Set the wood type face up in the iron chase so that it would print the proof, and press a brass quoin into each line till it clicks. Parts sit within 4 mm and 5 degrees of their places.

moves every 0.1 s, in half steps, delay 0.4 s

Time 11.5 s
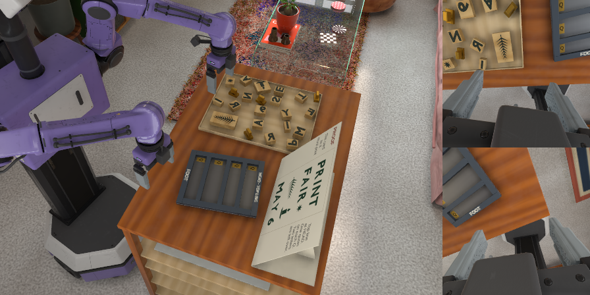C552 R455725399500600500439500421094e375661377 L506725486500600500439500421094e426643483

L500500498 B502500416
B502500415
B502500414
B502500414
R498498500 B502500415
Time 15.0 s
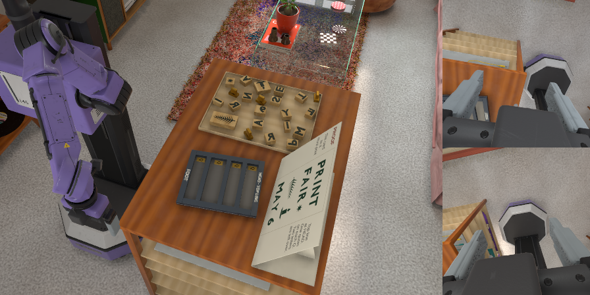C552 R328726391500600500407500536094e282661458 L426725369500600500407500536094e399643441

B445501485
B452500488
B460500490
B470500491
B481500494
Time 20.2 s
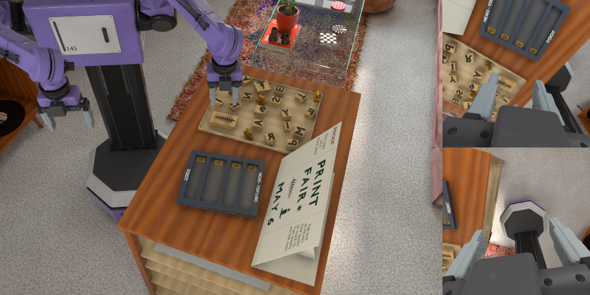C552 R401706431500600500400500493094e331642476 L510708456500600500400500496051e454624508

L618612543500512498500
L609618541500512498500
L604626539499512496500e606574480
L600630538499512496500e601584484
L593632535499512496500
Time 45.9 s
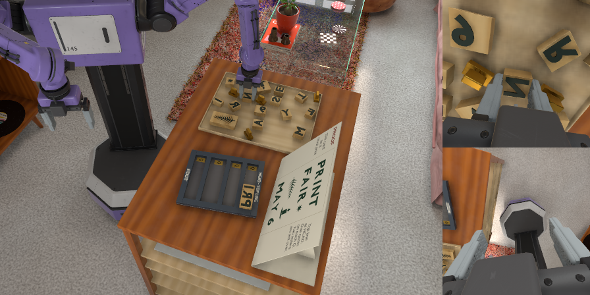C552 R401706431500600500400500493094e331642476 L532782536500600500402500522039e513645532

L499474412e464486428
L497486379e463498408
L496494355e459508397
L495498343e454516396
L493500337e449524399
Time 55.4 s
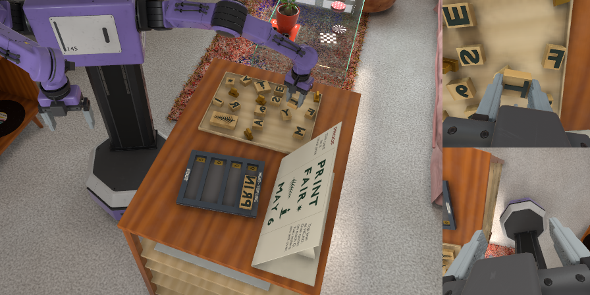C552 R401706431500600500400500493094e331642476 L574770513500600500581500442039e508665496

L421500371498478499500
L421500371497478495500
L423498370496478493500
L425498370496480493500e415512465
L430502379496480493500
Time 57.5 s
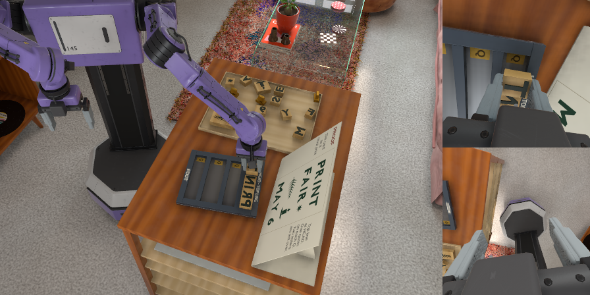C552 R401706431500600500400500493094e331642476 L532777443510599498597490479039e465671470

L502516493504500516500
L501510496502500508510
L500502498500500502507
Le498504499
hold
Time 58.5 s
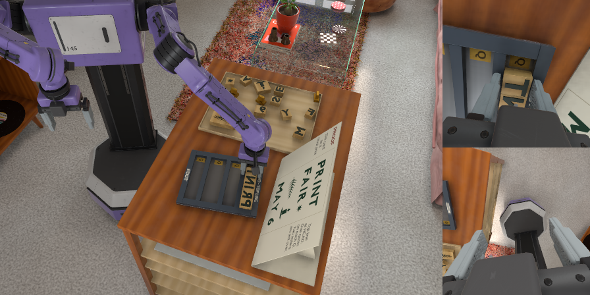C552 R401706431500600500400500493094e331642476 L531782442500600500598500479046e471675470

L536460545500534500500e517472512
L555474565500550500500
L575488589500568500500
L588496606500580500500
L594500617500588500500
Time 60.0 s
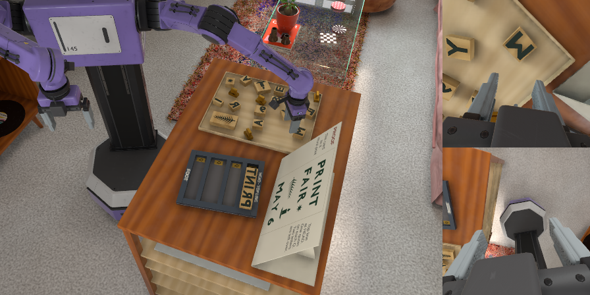C552 R401706431500600500400500493094e331642476 L573770492499600500504500400052e507666494

L547500557501544498500
L526498531501524498500
L512498514
L503498503500502500500
hold
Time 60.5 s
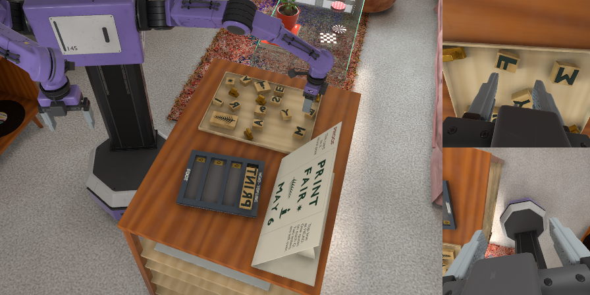C552 R401706431500600500400500493094e331642476 L591770514500600500449500414052e520672511

hold
L500514490500496500500
L498530482500494500500
L498544482
L498548490
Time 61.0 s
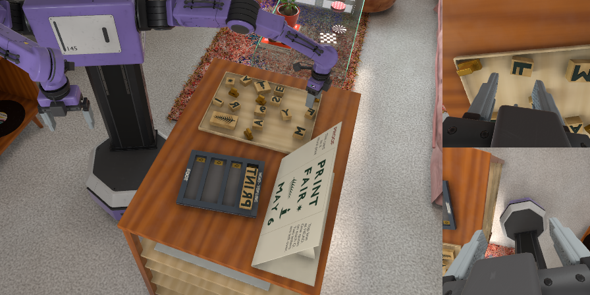C552 R401706431500600500400500493094e331642476 L593770517500600500442500418052e521673513

L500548498
L500542502e504534501
L500530500
L500518500
L500508498
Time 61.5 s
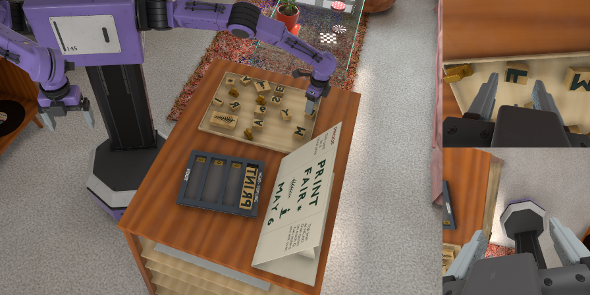C552 R401706431500600500400500493094e331642476 L593778514499600500444500417052e522679513

L500504500500500498460
L498502500500500498460
L500500500500500500460
L500498500
hold
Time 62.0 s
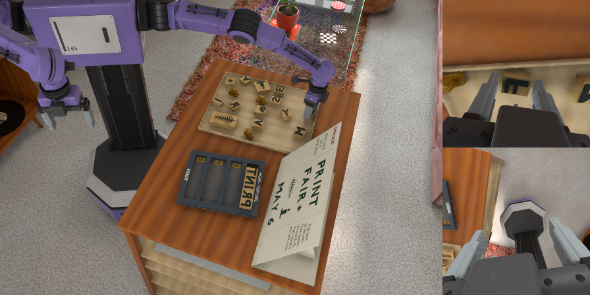C552 R401706431500600500400500493094e331642476 L593783514500600500444500417052e523683513

hold
L500500500500500500490
L500500500500500500490
L500494500500500500490
L498470500
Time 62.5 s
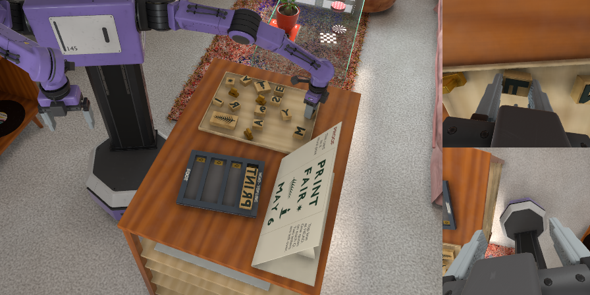C552 R401706431500600500400500493094e331642476 L593783514500600500444500417039e523683513

L498446499
L489436488500504500500
L480442476500508500500
L462458456500516500500
L445472433500522500500
L424486409500530500500
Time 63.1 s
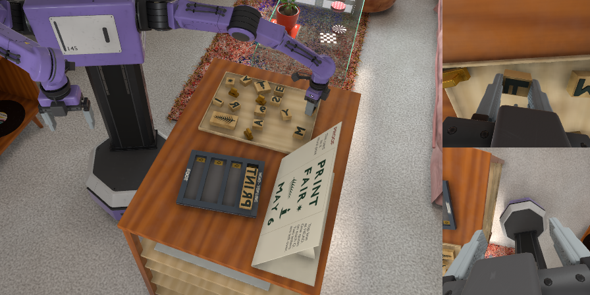C552 R401706431500600500400500493094e331642476 L593776514500600500444500417039e521677511

L410492390500536500500
L399498380500542502500e434462432
L396498377500544502500
L396500377500542502500
L398500377500542500500
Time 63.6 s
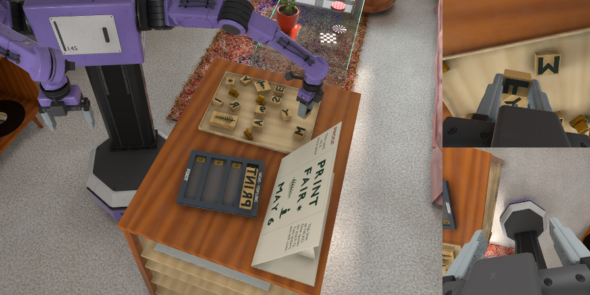C552 R401706431500600500400500493094e331642476 L580770498501600499430500429039e512665501

L398500377500542500500
L396500377500542502500
L397500379500542502500e431498455
L398500379500542500500e432504457
L398500377500542498500e426508458
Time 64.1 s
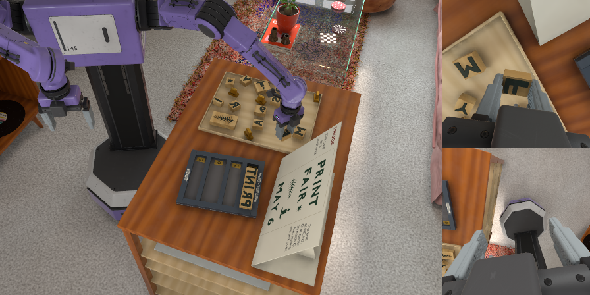C552 R401706431500600500400500493094e331642476 L559770474501600500412500452039e500660490

L400498376501542496500
L398498379501542494500
L400498378500542492500
L407504387500540492500
L417508397498536492500
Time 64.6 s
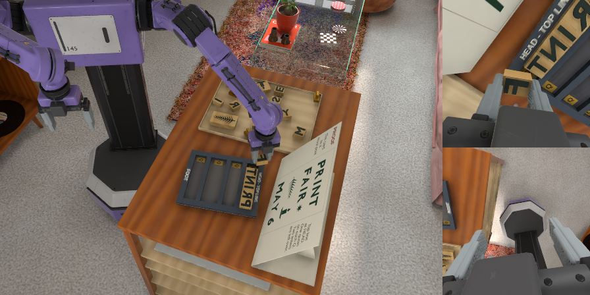C552 R401706431500600500400500493094e331642476 L537770447501600500401501483039e484659480

L435514417498528492500
L452518440496520493500
L474514467497512495500
hold
hold
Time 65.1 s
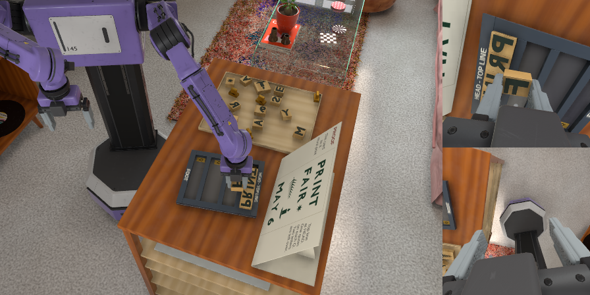C552 R401706431500600500400500493094e331642476 L515771420508600499401508515039e468666472

L500500500
hold
hold
L500512500
L500526500
L498530500
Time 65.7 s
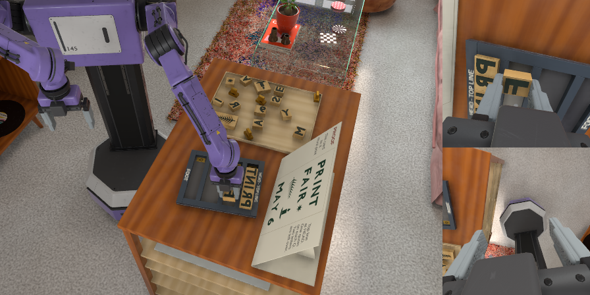C552 R401706431500600500400500493094e331642476 L511773416510599497403510520039e465668471

L496526499
L494518499e494516493
L494514499501500504500
L498514499503500512500
L501518496505500519500
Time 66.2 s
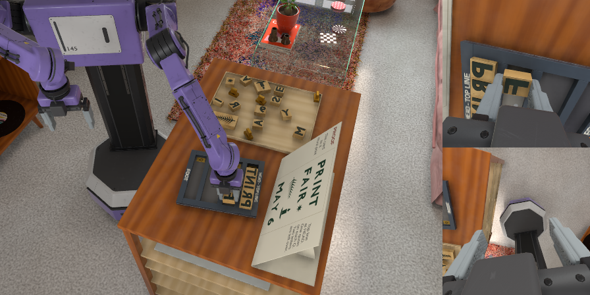C552 R401706431500600500400500493094e331642476 L511778416510599498403510520039e466671470

L501516494504502517500
L501510496502500510510
L501502498500500502507
hold
hold
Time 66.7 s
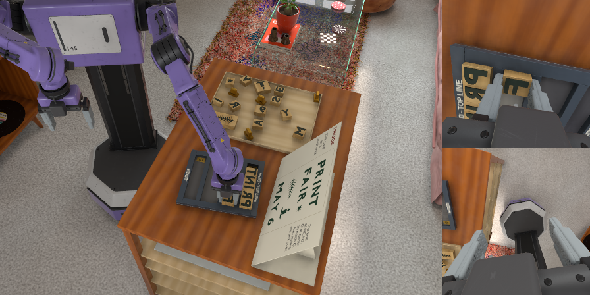C552 R401706431500600500400500493094e331642476 L511782415501600500402501520039e471676470

L500496502
L500478502
L501458504
L504446516
L510446533500500500506
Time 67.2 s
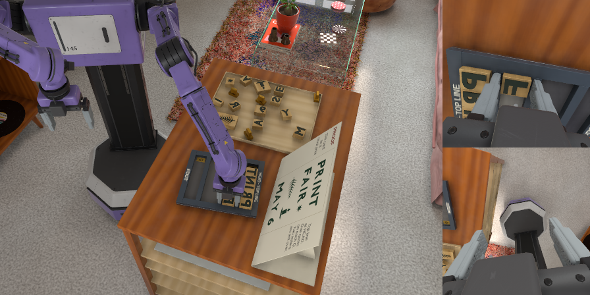C552 R401706431500600500400500493094e331642476 L511782415500600500402500520046e472677470

L519458561
L530472589e504432526
L539486620e516432531
L547494643e528432540
L551498658e542436547
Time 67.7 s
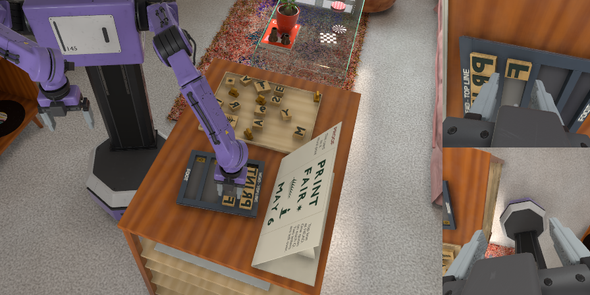C552 R401706431500600500400500493094e331642476 L512772420501600500402501520052e471666473

L552500664e552444553
L552500664e559450558
L552502662e565458563
L554500662e568464568
L551502660e569472574
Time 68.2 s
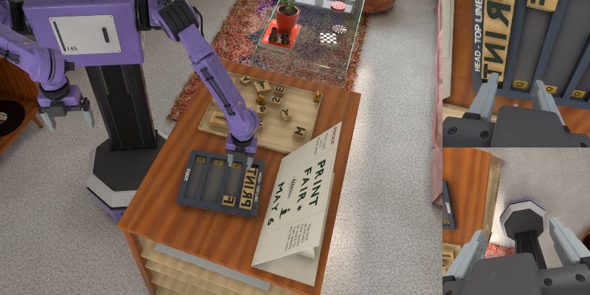C552 R401706431500600500400500493094e331642476 L522770447500600500402500520052e475654479

L549500653500498500500e564478575
L544502638e556484571
L535500609e542490556
L525500578e530496540
L515500544e515498521
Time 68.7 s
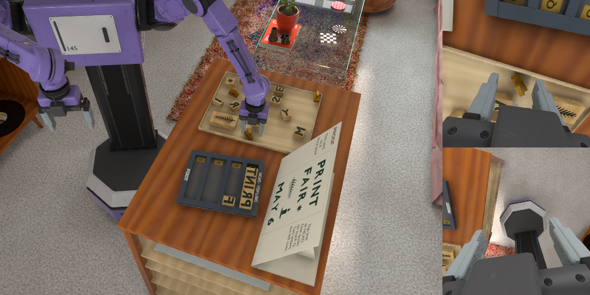C552 R401706431500600500400500493094e331642476 L534770482500600499402500520052e490644494

L507500519502500500500e506500507
hold
hold
hold
L504528493
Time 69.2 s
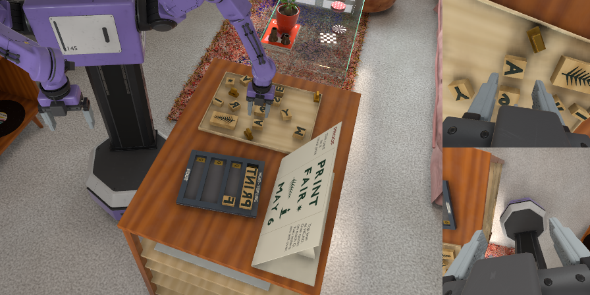C552 R401706431500600500400500493094e331642476 L540770502500600499402500520052e499642506

L505556488
L505568488
L504560493
L501540498
L500522500
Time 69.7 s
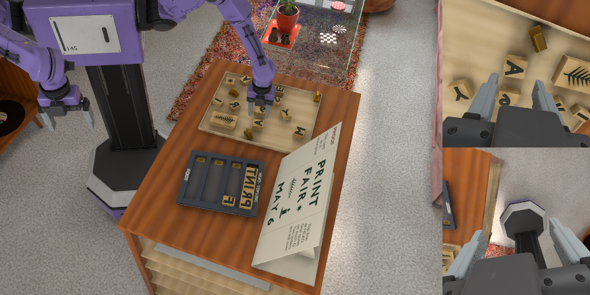C552 R401706431500600500400500493094e331642476 L540773501500600500402500520052e500643506

L498508500
L498502500500500500460
L500500500500500500460
L500500500500500500460
L500500500500500500490
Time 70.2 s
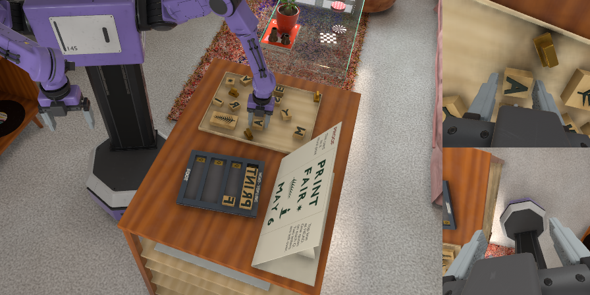C552 R401706431500600500400500493094e331642476 L541783500500600500402500520052e507652504

L500496500500500500490
L500472500500500500490
L500446500500498500500
L496434493500490500500
L492440483500478500500
L485458464500458500500
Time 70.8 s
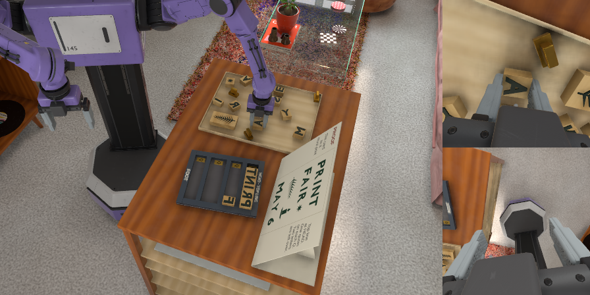C552 R401706431500600500400500493094e331642476 L541783500500600500402500520039e507652504

L481474447500440500500
L474488428500418502500e438510431
L469496415500402502500
L465498408500392500500
L462500404500388500500
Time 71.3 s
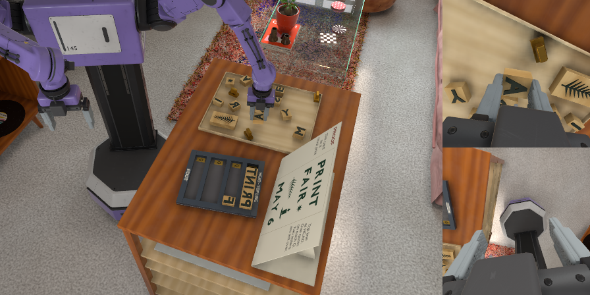C552 R401706431500600500400500493094e331642476 L539771496500600500400500503039e497643501

L464500404498388500500
L464500404498388500500
L467500405498388500500e432536451
L464500404500388500500
L464500404500388500500
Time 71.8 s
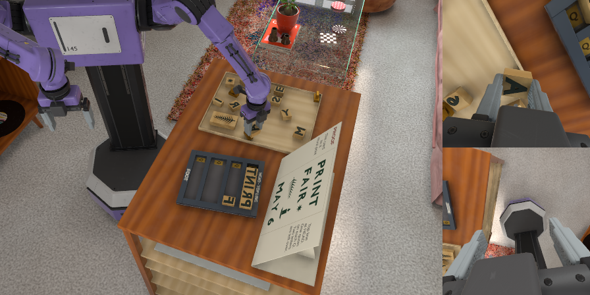C552 R401706431500600500400500493094e331642476 L532770477500600501426501432039e481649485

L464500404498388500500
L465500406496386499500e451538475
L467500405493386498500
L466500403493386496500
L466498403492388494500
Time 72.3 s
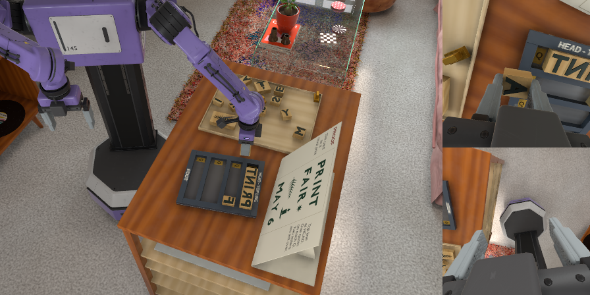C552 R401706431500600500400500493094e331642476 L524770456500600501503501400039e467657475

L468502411492396494500
L472506420494406491500e461546485
L479514437494424491500e468544487
L485518454496446493500e475542490
L492514475497468495500e486528493
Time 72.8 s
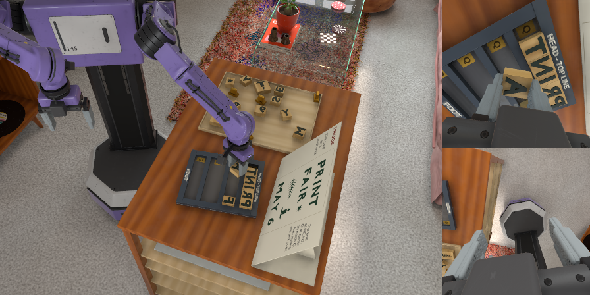C552 R401706431500600500400500493094e331642476 L517770435504600498578496437039e457666471

Le493512498
hold
hold
hold
L500512498
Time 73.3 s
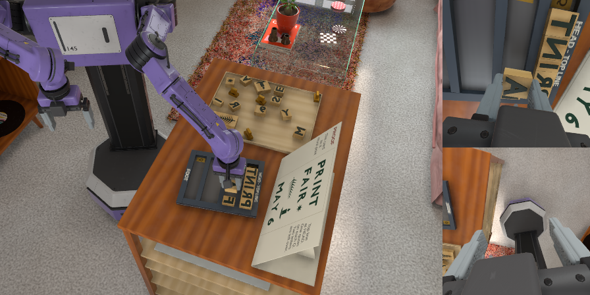C552 R401706431500600500400500493094e331642476 L513773423510599498597490479039e452673469

L500526498
L498530499
L496524499
L494518501500500502500
L494514501501500504500
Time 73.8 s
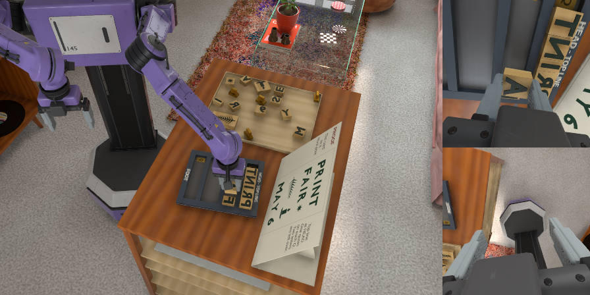C552 R401706431500600500400500493094e331642476 L513774423510599498597490480039e452674469

L497516497503500512500
L500518492503500520500
L502516493
L501510496500500510510
L499502496500500502507
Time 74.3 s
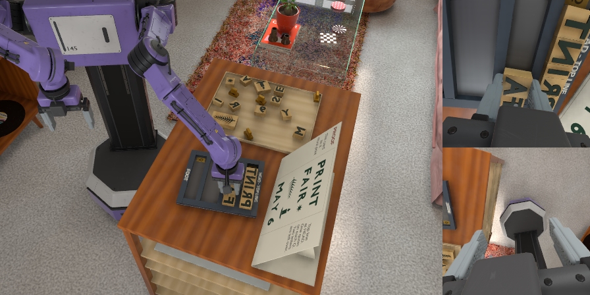C552 R401706431500600500400500493094e331642476 L512779423509600498598491480039e453677468

L500500498500500500500
hold
L502496501
L500478502
L501458506
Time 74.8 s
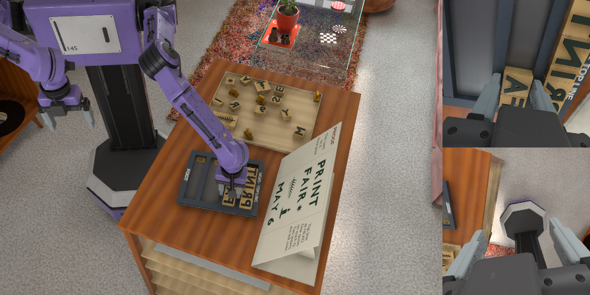C552 R401706431500600500400500493094e331642476 L512782422500600500598500480046e460679468

L500446516500502500500
L500448535500504500506
L501460564500508500500e474448512
L502474594500510500500e473446515
L504486629500514500500e476444518
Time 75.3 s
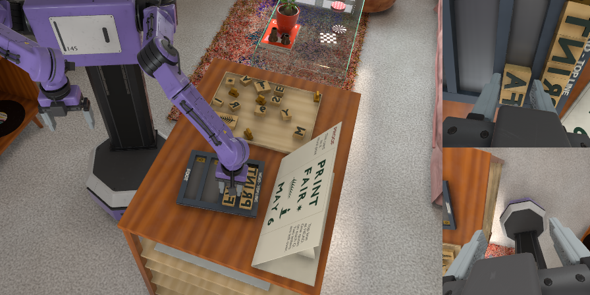C552 R401706431500600500400500493094e331642476 L512777423500600500598500480046e460677468

L504494653502516500500
L504498670502518500500
L503500674502518501500e514444525
L503500674502520501500e529450526
L505500674502518501500e542456527
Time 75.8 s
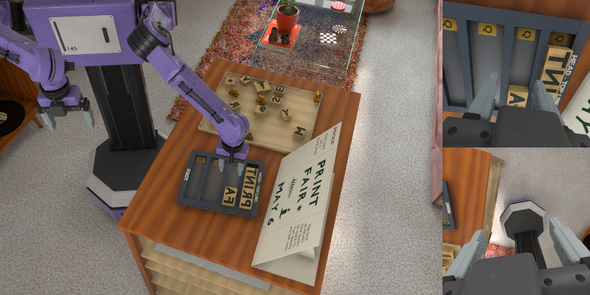C552 R401706431500600500400500493094e331642476 L513770445500600499596499471052e454662472

L505500674502518500500e556460528
L505502674502518500500e567468529
L503502674502520500500e577476531
L503502672502520500500e586488531
L502500662502518500500e585500529
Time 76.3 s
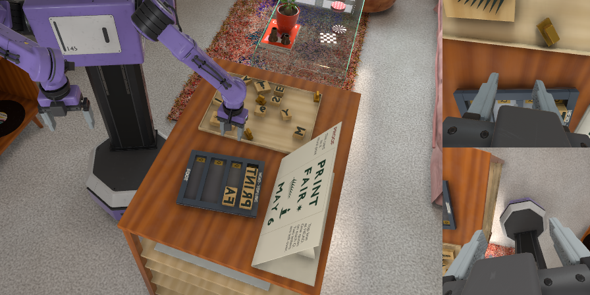C552 R401706431500600500400500493094e331642476 L515770483500600499591500458052e461650479

L503500647502516500500e582510525
L504500616502512500500e569516520
L502500586502508500500e551516516
L503500547
L501500520
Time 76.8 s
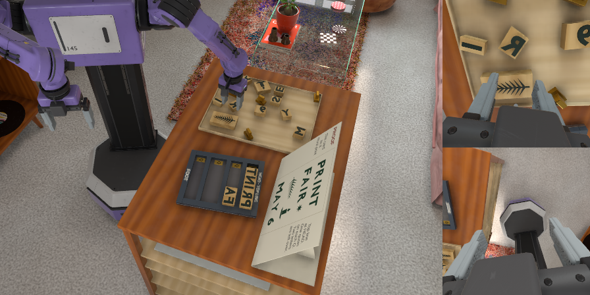C552 R401706431500600500400500493094e331642476 L516770519500600499584499445052e480647485

hold
hold
hold
hold
R500496500 L500502502
